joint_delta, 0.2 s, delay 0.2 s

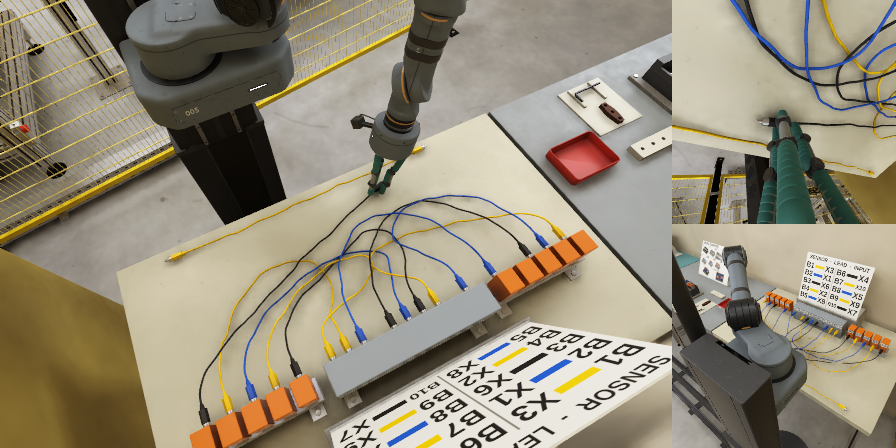R joints -74 23 66 120 -85 15 52, 306 301 878, 8 -25 -97, 97 -21 13, 19. Torso joints 937. Base. Camera 730 12 1683, -42 17 -89, 44 90 -4

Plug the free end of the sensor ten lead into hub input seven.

R543447446537616495419490
